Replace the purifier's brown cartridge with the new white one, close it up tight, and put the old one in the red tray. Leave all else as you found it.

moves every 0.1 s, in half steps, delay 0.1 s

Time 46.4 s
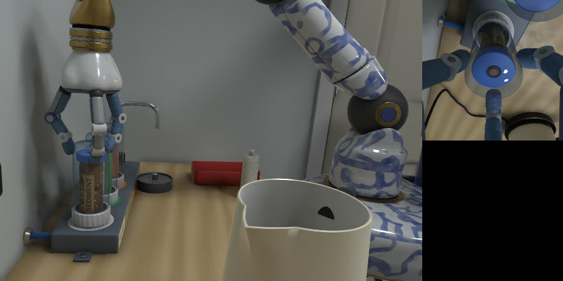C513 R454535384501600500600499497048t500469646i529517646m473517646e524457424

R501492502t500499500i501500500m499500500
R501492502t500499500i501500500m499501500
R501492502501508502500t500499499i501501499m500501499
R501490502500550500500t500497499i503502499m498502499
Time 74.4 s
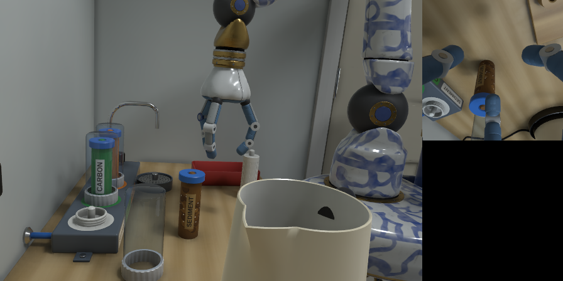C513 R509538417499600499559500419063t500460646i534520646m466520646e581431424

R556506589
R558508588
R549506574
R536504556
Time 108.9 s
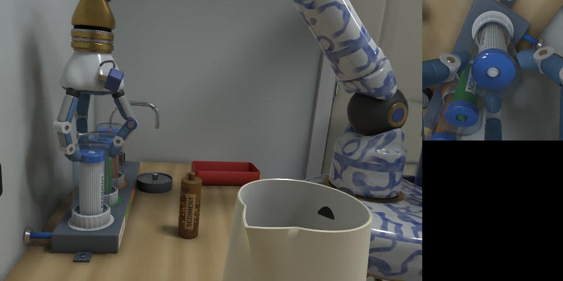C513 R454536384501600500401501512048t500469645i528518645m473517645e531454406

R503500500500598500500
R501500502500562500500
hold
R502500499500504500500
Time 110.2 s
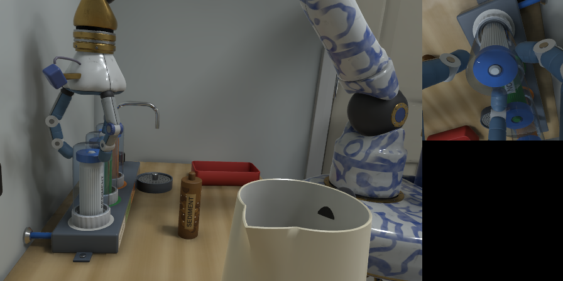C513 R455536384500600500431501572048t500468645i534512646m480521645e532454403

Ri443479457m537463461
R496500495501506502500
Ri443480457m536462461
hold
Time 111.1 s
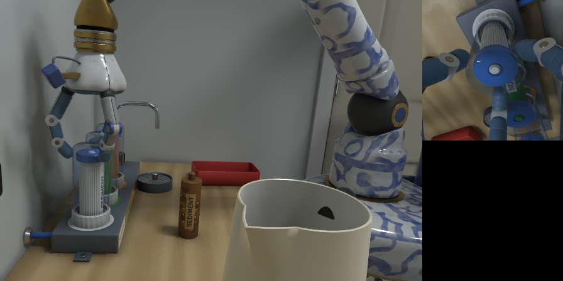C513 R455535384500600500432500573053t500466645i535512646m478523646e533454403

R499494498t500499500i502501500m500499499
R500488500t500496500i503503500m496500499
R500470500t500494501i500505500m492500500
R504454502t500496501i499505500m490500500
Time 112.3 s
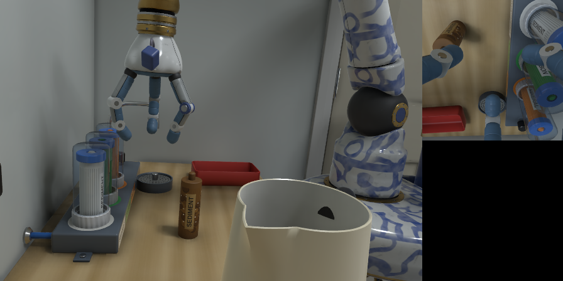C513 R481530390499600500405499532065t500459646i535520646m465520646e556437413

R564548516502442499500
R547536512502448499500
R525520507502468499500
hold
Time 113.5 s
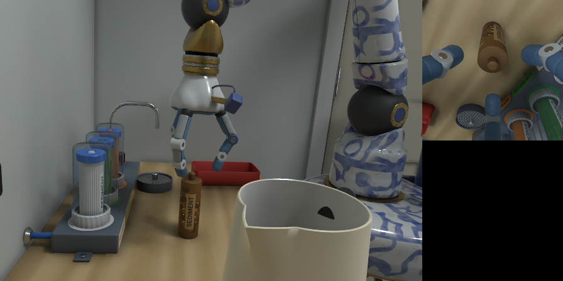C513 R494542393500600500401500489060t500462646i533519646m467519646e559436416

R500534500t500504500i496498500m504498500
R500532500t500504500i496498500m504497500
R500522500t500504500i496498500
R500514500t500504500i496498500m503498500
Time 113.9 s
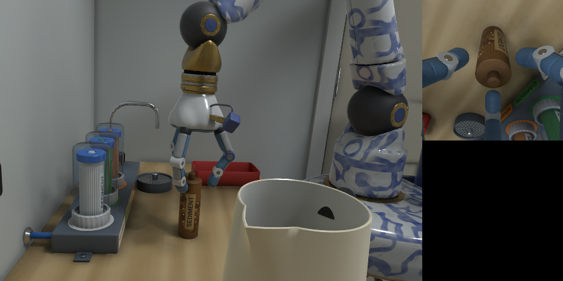C513 R494549394500600500401500489049t500467646i528516646m472516646e556437414

Rt500504500i496498500m504498500
Rt500504500i496498500
Rt500504500i496498500m504498500
Rt500504500i496498500m503498500
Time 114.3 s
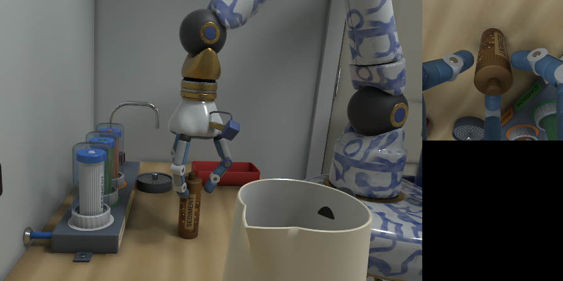C513 R494551393500600500401500489040t500472646i524514646m476514646e555437414

Rt500504500i496498500m503498500
Rt500504500i496497500m503498500
Rt500499500i499499500m500499500
Rt500505498i492495496m508495497
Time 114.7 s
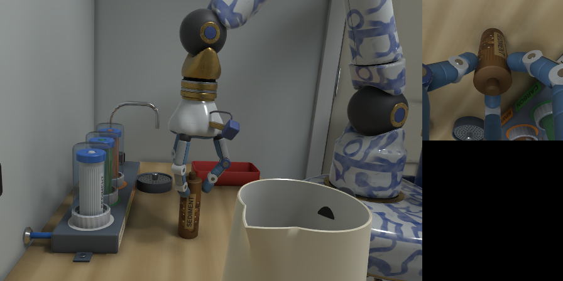C513 R494551393500600500401500489034t500475647i521512647m478513647e556437414

Rt500511495i485491492m515492493
Rt500515493i481489490m519490490
Rt500514494i483490491
R502486506
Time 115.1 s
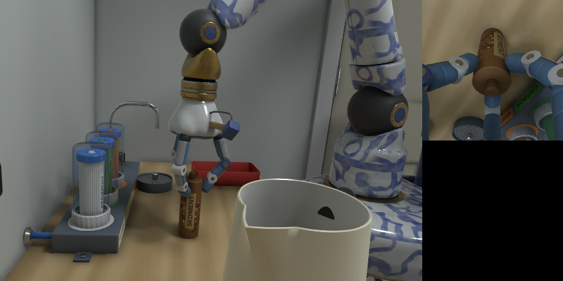C513 R494551393500600500401500489030t500477645i519511646m479512646e555437414

R505466514m517490491
R510460542
R516468573
R523478594
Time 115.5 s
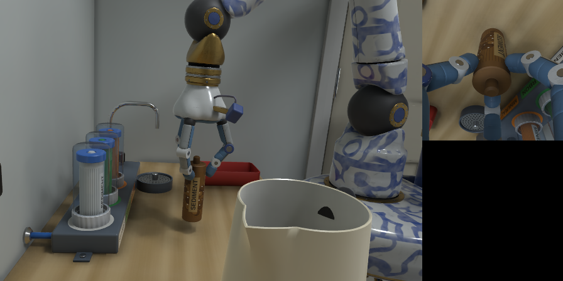C513 R496543403500600499401500489030t500476645i519511646m479512646e562434419

R524484601
R523488602
R523488602
R524488601
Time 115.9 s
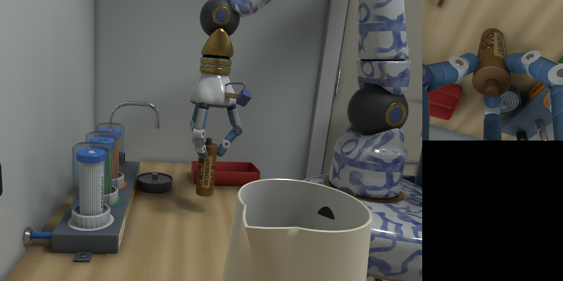C513 R502540425500600499401500489030t500476645i519511646m479512646e571432425

R524488601
R524490604
R524492604
R524494604
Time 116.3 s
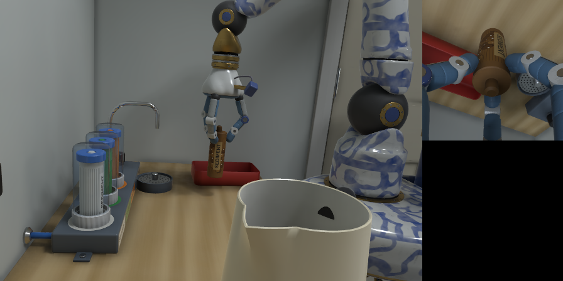C513 R508538448500600499401500489030t500476645i519511646m479512646e574432429

R523496602
R518498591
R515500572
R510500545
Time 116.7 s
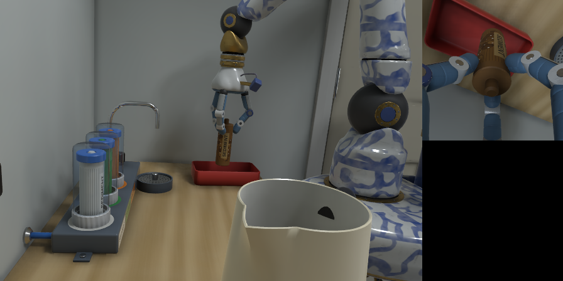C513 R512538468500600499401500489030t500476645i519511646m479512646e572432432

R505500517
hold
R499500498503500500500
R500498500
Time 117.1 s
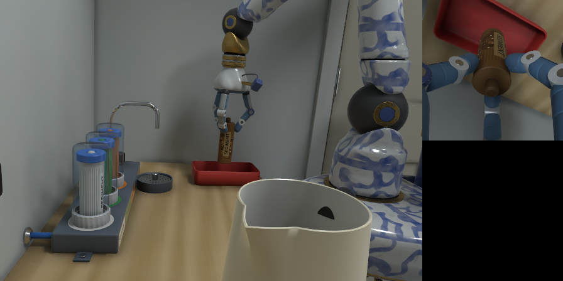C513 R513538470500600500401500489030t500476645i519511646m479512646e572432432

hold
R500500500
R499514498
R499534496
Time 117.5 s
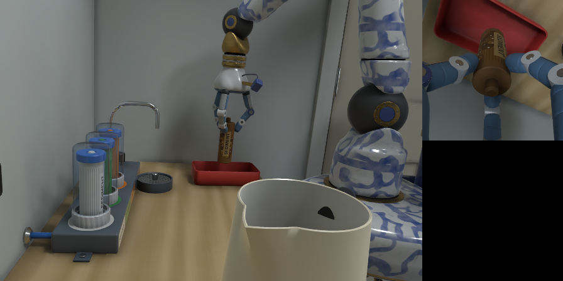C513 R513539470500600500401500489030t500476645i519511646m479512646e571432432

R500546497
R502548499
R500538500
R500522500
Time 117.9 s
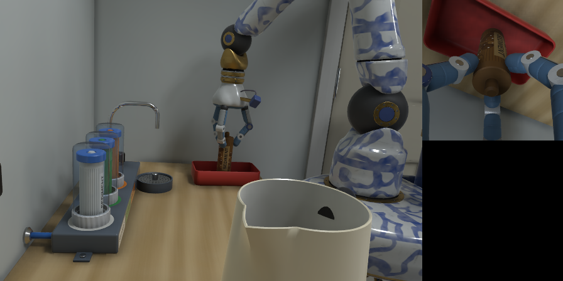C513 R513549469500600500401500489030t500476645i519511646m479512646e564434433

R500510500
hold
hold
Rt500509497i489494495m511493495
R500500500t500502499i497498499m503498499
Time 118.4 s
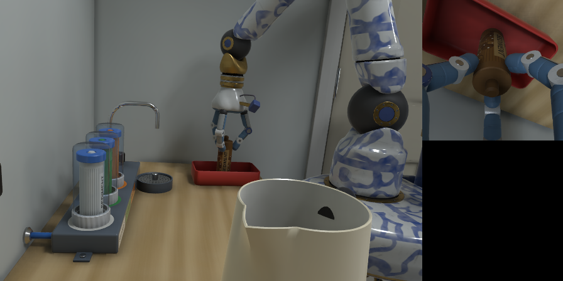C513 R513550469500600500401500489032t500476646i520512646m479512646e564434433

Rt500499500i501500500m499500500
R500500500t500499500i501500500m499501500
R503496500t500498500i501501500m499501500
R503490500t500498500i502501500m498501500
R500476500t500493500i507504500m494503500
R498462501t500487500i512507500m489506500
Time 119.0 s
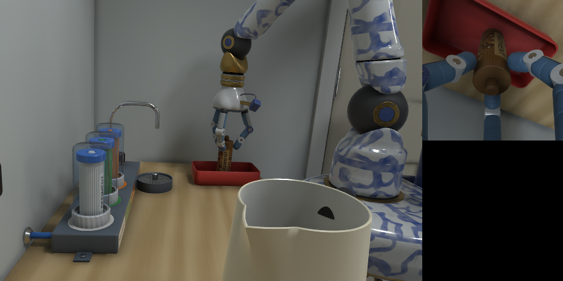C513 R513548469500600500401500489037t500473646i522513646m476513646e566433433

R500446500t500486501i513508501m488507501
R500434500
R500440500i505503500m495503500
R500456500t500498500
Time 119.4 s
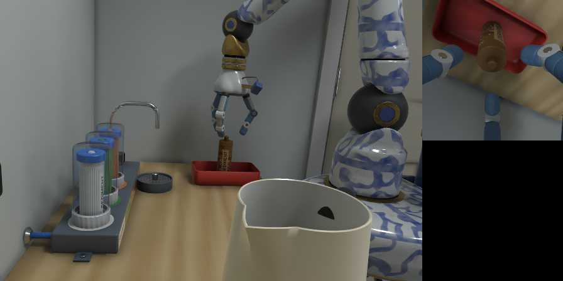C513 R513536469499600500401499489066t500458647i535521647m464520647e574432431

R500478500
R500494500
Ri501500500
hold
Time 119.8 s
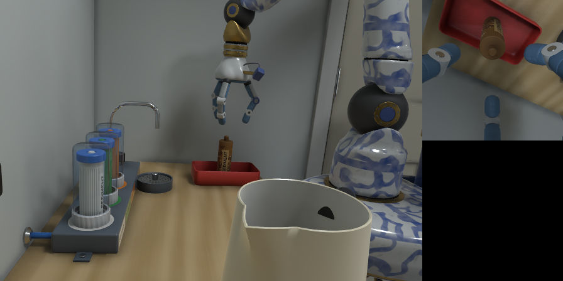C513 R513531469500600500401500489069t500457647i537521646m463521646e576431431

hold
hold
hold
hold
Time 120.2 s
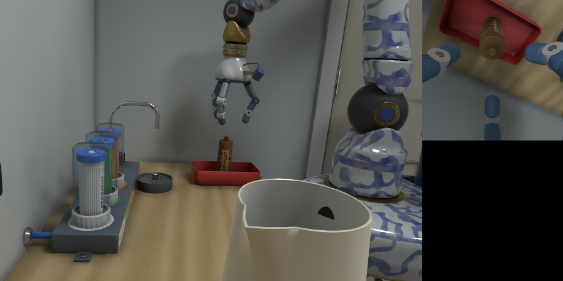C513 R513531469500600500401500489069t500457647i537521646m463521646e576431431

hold
hold
hold
hold
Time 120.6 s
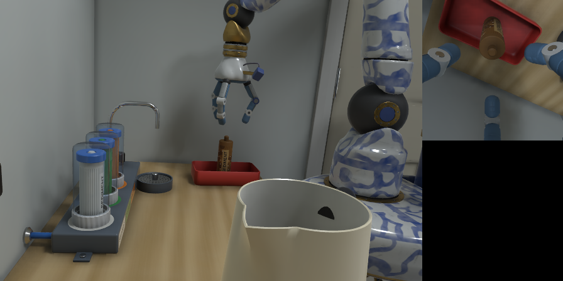C513 R513531469500600500401500489069t500457647i537521646m463521646e576431431

done
